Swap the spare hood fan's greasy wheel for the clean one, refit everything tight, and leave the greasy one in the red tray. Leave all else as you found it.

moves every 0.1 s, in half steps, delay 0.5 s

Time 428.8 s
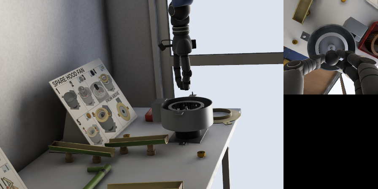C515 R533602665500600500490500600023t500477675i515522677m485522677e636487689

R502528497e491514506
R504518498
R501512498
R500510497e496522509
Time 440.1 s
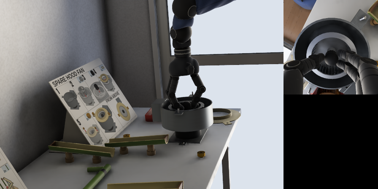C515 R533619666501600500406500466033t500472677i515526678m485528678e633506699

R498498499500406500500
R498496499500404500500
R498496496500404500500
R498496496500406500500e494484491
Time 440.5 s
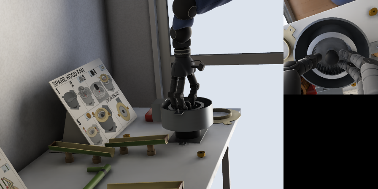C515 R533619666500600500450500413043t500466677i515531678m485532678e633503697

R500496497500406500500
R500496497500404500500e495482489
R499498494500404500500
R499496494500404500500e496484488
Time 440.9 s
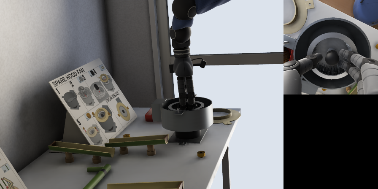C515 R532619667500600500519500402042t500467677i515531678m485532678e633501696

R501498496500402500500
R501496496500400500500e496482488
R501496496500400500500
R500496493500400500500e495480487
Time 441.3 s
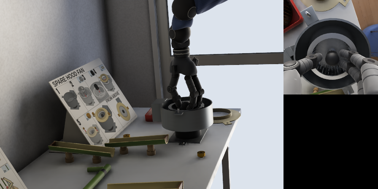C515 R532619666500600500579500438042t500467677i515531678m485532678e632496693

R502498494500402500500
R501496496500402500500e497478483
R502496497498400499500
R502494497498398499500
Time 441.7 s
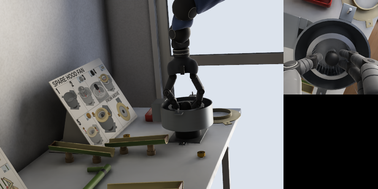C515 R532619666500600500600500508042t500467677i515531678m485532678e631491690

R502496497500400500500t500506500i500495500m500494500e497478483
R504498498500402500500m500490500
R502496497500406500500t500506500i500495500
R502496497500436500500t500506500i500495500m500495500
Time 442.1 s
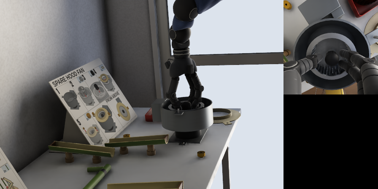C515 R532619665501600500568499573042t500467677i515531678m485532678e630486686

Ri500495500m500501500
Rt500503499i500498500m500497499
R501498498500500500500t500511496i500493498m500490497
Rt500513495i500492497m500488496
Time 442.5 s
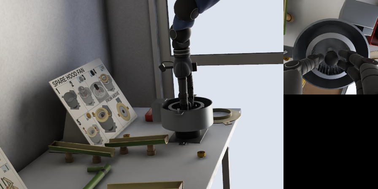C515 R533619665500600500501500600031t500472677i515527678m485525678e629481682

Rt500509497i500495498m500491498
R500496497500504500500t500511496i500495498m500490497
R500496497500536500500e507548539
R498498496500572500500t500513496i500494498m500488497e514600576
R498498499500594500500t500513495i500492497m500486496e512598570
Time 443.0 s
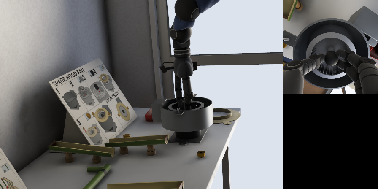C515 R533619665500600500490500600025t500475677i515522677m485524678e629481682

R498496499502598501500t500515494i500491497m500485495
R498498496502600501500t500517493i500491497m500485495
R498498496500600500500t500517494e498526516
R498496499500600500500t500516494
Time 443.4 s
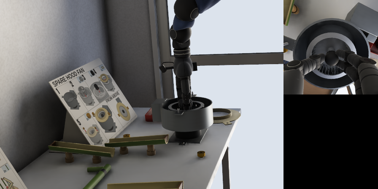C515 R533619665500600500517500599024t500476676i515522677m485524678e631490689

R498496499502598501500i500490497m500484495
R498498499502592501500e502522511
R498496499502590501500e500508503
R500496500502594501500e500506503
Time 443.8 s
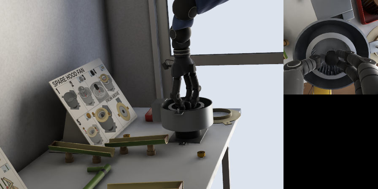C515 R532619666500600500578500562024t500476676i515522677m485524678e632499695

R500496500502598501500
R500496500502600501500e502520511
R500498500500600503500
R500496500502600501500e502520511
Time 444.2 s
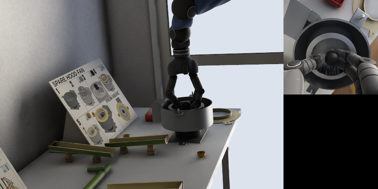C515 R532619666500600500600500497024t500476676i515522677m485524678e632502696

R500496500500600500500
R500498500502596501500e501516508
R501496498502596501500t500515495i500491497
R501496498502596501500
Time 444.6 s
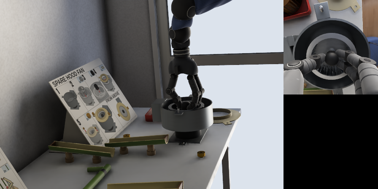C515 R532619666500600500573500431024t500476676i515522677m485524678e633505698

R501496498502598501500e501518508
R501496498502596501500
R501498498502596501500
R501498498500596500500t500514495i500492498m500486495e498518506
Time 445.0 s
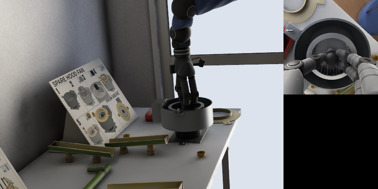C515 R533619666500600500509500400024t500476676i515522677m485524678e633508700

R500496497501596498500t500513495i500493498
R501496496501596498500
R501498496502592501500e500516507
R502496497502590501500e502500501
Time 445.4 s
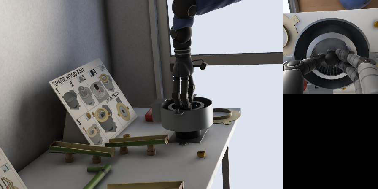C515 R533619666500600500441500419024t500476676i515522677m485524678e634512702

R502496497500572500500e500476490
R501496498500540500500e499470487
R501496498500516500500t500508497i500496499m500492498e500478490
R501496498500506500500t500501500i500499500m500499500e499484492
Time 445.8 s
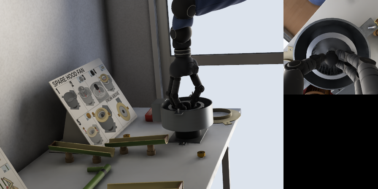C515 R533619666500600500403500477024t500476676i515521677m485523678e633515703

R501496498500486500500t500499500i500501500m500501500e499484492
R500496500500446500500t500498500i500503500m500503500
R502498501500414500500t500497500i500504500m500504500e499488494
R502498501500404500500t500494500i500507500m500507500
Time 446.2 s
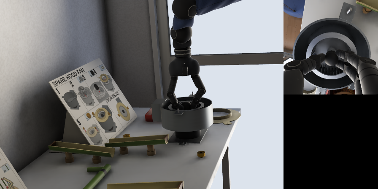C515 R533619666500600500401500512024t500476676i515521677m485523678e633509701

R501496498500404500500t500494500i500507500m500505500e499486492
R501496498500404500500i500506500
R498496499500404500500i500503501e496486492
R498498499500404500500
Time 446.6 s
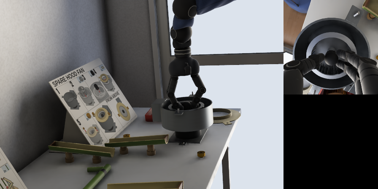C515 R533619666500600500402500478030t500473677i515525678m485526678e633506699

R497496498500404500500e495484489
R498496499500404500500i500499500
R500496497500404500500e495484489
R500496497500404500500
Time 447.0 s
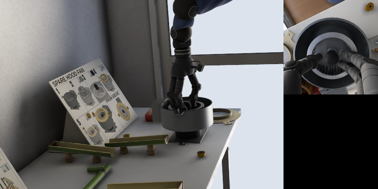C515 R533619667500600500441500419042t500467677i515532678m485531678e633502697

R498496496500404500500e494482488
R498498496500404500500
R498498496500400500500e495482487
R500496497500400500500
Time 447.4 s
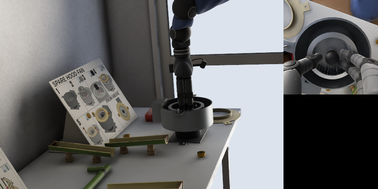C515 R533619667501600500510500400042t500467677i515532678m485531678e632498694

R499496494500400500500e495480487
R502496494500402500500
R502496494500400500500e496478485
R501498496500400500500
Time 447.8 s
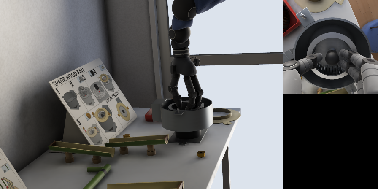C515 R532620667501600500573499432042t500467677i515532678m485531678e631493691

R499496494499400502500e496478482
R502496497500400500500
R502496497500400500500
R502496494500402500500e494482484
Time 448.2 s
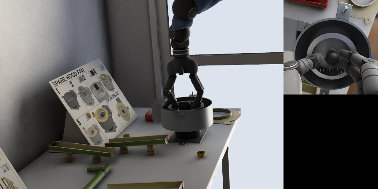C515 R532619666501600500600499500042t500467677i515532678m485531678e630488688

R502496497500402500500t500504500i500496500m500497500
R502496497498402499500t500506500i500494500m500495500
R505498496498402499500m500495500
R504496498500420500500t500506500i500494500m500495500e499496494
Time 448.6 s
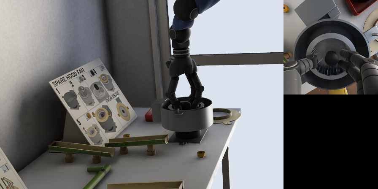C515 R532619665500600500573499568042t500467677i515532678m485531678e629483683

R502496497500460500500t500505500i500494500m500495500
R501498498500490500500t500503499i500498499m500498499
Rt500509497i500494498m500494498
Rt500516494i500489496m500489496
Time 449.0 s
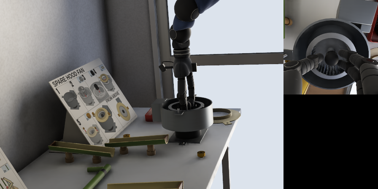C515 R533620665501600500508500600033t500472677i515527678m485527678e628478679

R500498497500520500500t500520492i500487495m500487495e505530528
R500496497500558500500t500520492i500487495m500486495e511562554
R498496499502588501500t500520492i500485495m500484495
R498496499502600501500i500486495
R498496499502602501500
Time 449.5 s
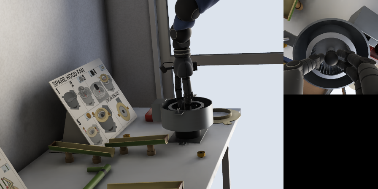C515 R533619665500600500490500600027t500474677i515523678m485524678e629478679

R498496499500602500500e499528519
R498496499500600500500
R498496499500600500500
R500496500502600501500e501526516
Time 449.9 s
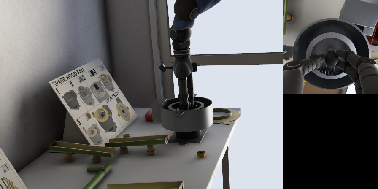C515 R532620665500600500536500593024t500476676i515522677m485523677e631488688

R500496500502596501500t500519493i500487496m500485496
R500496500502596501500
R500496500500596500500e496524512
R500496500500596500500t500517493m500485495
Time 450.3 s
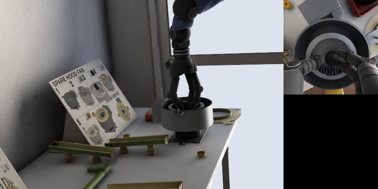C515 R532620666500600500590500543024t500476676i515522677m485524677e631494692

R501496498502596501500t500516494i500487496m500486495e497522510
R501496498502596501500t500515494i500488496
R501496498502598501500m500486496e500520510
R501496498502598501500m500487496
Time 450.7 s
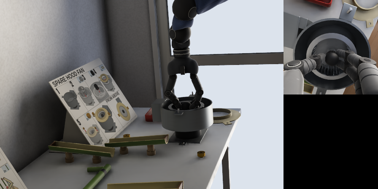C515 R532619666500600500596500472024t500477676i515523678m485524678e632498695

R501496498502596501500
R501496498500596500500e500520510
R501496498500596500500
R501496496503596500500e497516508
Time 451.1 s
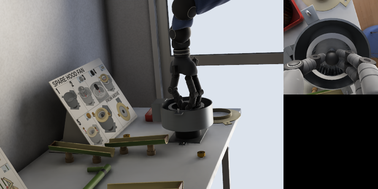C515 R533620667500600500554500416024t500476676i515523678m485524678e633502697

R501496496503596500500
R500496497502596501500e500516507
R500496497502596501500
R501496496502596501500e498516506
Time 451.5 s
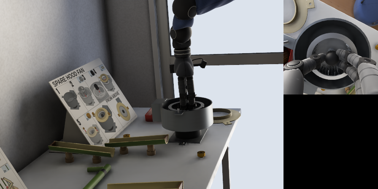C515 R533619667500600499485499401025t500476676i515523678m485524678e633506699

R501496496500596500500
R500496497500598500500e498516506
R500496497501598498500
R500496497503594500500
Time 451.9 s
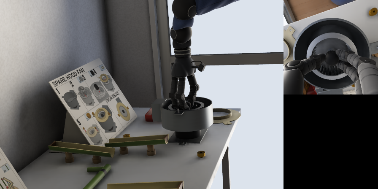C515 R533620666500600500423500436024t500476676i515522678m485524678e633510701

R499496502502562501500i500494498m500486496e499510504
Ri500494498m500486496
R504496508500506500500t500514495i500496498
Rt500513496i500497499m500487497
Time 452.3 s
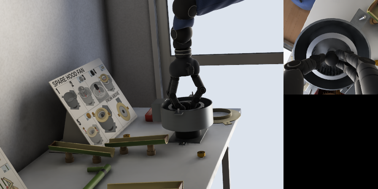C515 R533620665500600500400500502022t500477676i515520677m485524678e633513702

Rt500510497i500498499m500490498
Rt500504499i500499499m500496499e502494497
R504496508502498501500t500499500i500501500m500500499
R504494508503496500500t500498500i500502500m500502500e505480493
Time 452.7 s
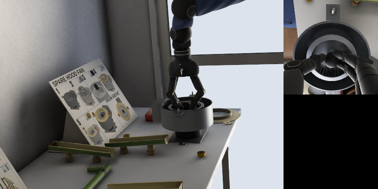C515 R533620664500600500407500537020t500477676i515515676m485525678e633514702

R504492508501496498500t500497500i500503500m500503500e498474489
R503474507t500496500i500505500m500504500e504460483
R504450508503498502500i500510500m500502500e515446479
R507428507512486511500t500489500i500519500m500509500e536440481
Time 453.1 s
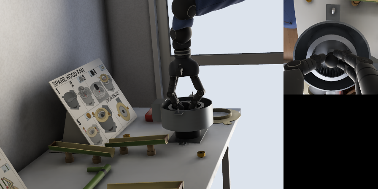C515 R533620664500600500407500536021t500477676i515515677m485526678e633512702

R509420501523468519500t500481500i500525500m500516500e551448487
R514420505534448524500t500475501i500527501m500524500e565456492
R520426517541436522500t500473500i500527500m500527499e576466497
R527438531544430514500t500472500i500527500m500528500e579478502
